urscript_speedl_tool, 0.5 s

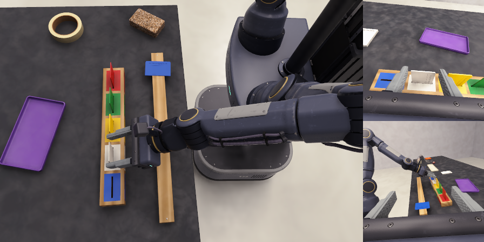R -47 538 683, -2 7 -100, -100 3 2, 110. L -122 678 203, -85 53 -7, -8 0 100, 61. Camera 764, 6 92 39, 100 -6 0

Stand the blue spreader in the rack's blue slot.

speedl(in_tool([0.000, -0.001, 0.000, 0.00, 0.00, 0.00]), a=5) # right
rq_move(0) # right
speedl(in_tool([-0.017, 0.086, -0.113, 0.01, 0.08, 1.02]), a=5) # left
rq_move(94) # left
